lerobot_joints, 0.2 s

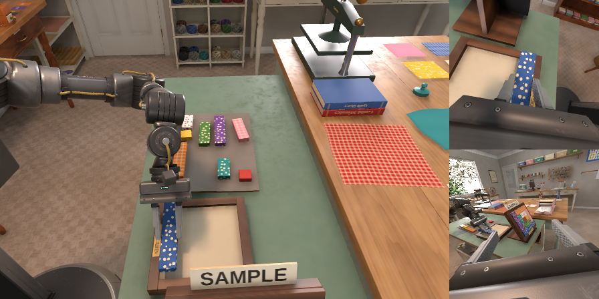R joints -3 51 52 135 -64 15 -100, 429 -383 292, 76 65 -7, 65 -75 12, 110. L joints 61 39 -54 112 -70 -6 -105, 521 106 80, 18 -67 -72, -97 -25 0, 36. Torso joints 672. Base. Camera 708 -221 681, -13 71 -69, 98 17 0
{"right_j1.pos": -2.9, "right_j2.pos": 50.6, "right_j3.pos": 52.2, "right_j4.pos": 135.2, "right_j5.pos": -63.8, "right_j6.pos": 14.8, "right_j7.pos": -100.3, "right_grip.pos": 100, "left_j1.pos": 60.9, "left_j2.pos": 39.0, "left_j3.pos": -53.9, "left_j4.pos": 111.7, "left_j5.pos": -69.9, "left_j6.pos": -6.1, "left_j7.pos": -105.0, "left_grip.pos": 33, "t1.pos": 672.2, "forward.pos": 0.0, "left.pos": 0.0, "turn_left.pos": 0.0}

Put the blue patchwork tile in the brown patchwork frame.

{"right_j1.pos": -2.9, "right_j2.pos": 50.6, "right_j3.pos": 52.2, "right_j4.pos": 135.1, "right_j5.pos": -63.8, "right_j6.pos": 14.9, "right_j7.pos": -100.4, "right_grip.pos": 100, "left_j1.pos": 60.0, "left_j2.pos": 38.7, "left_j3.pos": -54.2, "left_j4.pos": 110.4, "left_j5.pos": -69.1, "left_j6.pos": -5.5, "left_j7.pos": -107.4, "left_grip.pos": 0, "t1.pos": 672.3, "forward.pos": 0.2, "left.pos": 0.0, "turn_left.pos": 0.0}
